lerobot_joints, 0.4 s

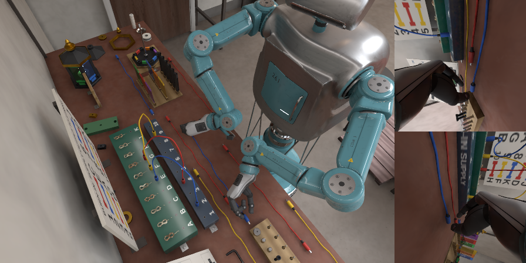R joints 98 3 -123 97 52 -108 85, 482 -143 36, -2 -77 -64, 100 -5 2, 10, tips 15 29 125, 15 65 125, 6 44 74. L joints 86 35 -108 113 21 -108 63, 499 273 37, 5 77 -64, -100 5 -2, 11, tips 15 -29 124, 15 -64 125, 6 -44 75. Torso joints 289. Base. Camera 753 401 890, -28 -48 -83, -85 52 -2
{"right_j1.pos": 98.2, "right_j2.pos": 3.1, "right_j3.pos": -122.9, "right_j4.pos": 96.8, "right_j5.pos": 52.2, "right_j6.pos": -108.5, "right_j7.pos": 85.1, "right_grip.pos": 10, "right_thumb_x.pos": 15.0, "right_thumb_y.pos": 29.3, "right_thumb_z.pos": 124.6, "right_index_x.pos": 15.4, "right_index_y.pos": 64.6, "right_index_z.pos": 125.3, "right_middle_x.pos": 6.0, "right_middle_y.pos": 43.7, "right_middle_z.pos": 74.3, "left_j1.pos": 85.7, "left_j2.pos": 35.2, "left_j3.pos": -108.4, "left_j4.pos": 112.5, "left_j5.pos": 21.5, "left_j6.pos": -107.8, "left_j7.pos": 62.9, "left_grip.pos": 11, "left_thumb_x.pos": 14.9, "left_thumb_y.pos": -28.6, "left_thumb_z.pos": 124.2, "left_index_x.pos": 15.3, "left_index_y.pos": -64.4, "left_index_z.pos": 125.3, "left_middle_x.pos": 6.3, "left_middle_y.pos": -44.1, "left_middle_z.pos": 74.5, "t1.pos": 288.5, "forward.pos": 0.0, "left.pos": 0.0, "turn_left.pos": 0.0}

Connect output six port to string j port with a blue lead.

{"right_j1.pos": 96.6, "right_j2.pos": 2.9, "right_j3.pos": -123.7, "right_j4.pos": 96.2, "right_j5.pos": 50.7, "right_j6.pos": -107.8, "right_j7.pos": 86.7, "right_grip.pos": 10, "right_thumb_x.pos": 14.9, "right_thumb_y.pos": 29.2, "right_thumb_z.pos": 124.1, "right_index_x.pos": 15.5, "right_index_y.pos": 64.5, "right_index_z.pos": 125.2, "right_middle_x.pos": 5.9, "right_middle_y.pos": 43.5, "right_middle_z.pos": 73.8, "left_j1.pos": 84.8, "left_j2.pos": 34.4, "left_j3.pos": -110.3, "left_j4.pos": 111.1, "left_j5.pos": 20.4, "left_j6.pos": -106.5, "left_j7.pos": 65.2, "left_grip.pos": 11, "left_thumb_x.pos": 14.8, "left_thumb_y.pos": -27.9, "left_thumb_z.pos": 124.3, "left_index_x.pos": 15.1, "left_index_y.pos": -64.9, "left_index_z.pos": 125.4, "left_middle_x.pos": 6.2, "left_middle_y.pos": -44.1, "left_middle_z.pos": 75.1, "t1.pos": 289.5, "forward.pos": 0.1, "left.pos": 0.0, "turn_left.pos": 0.0}
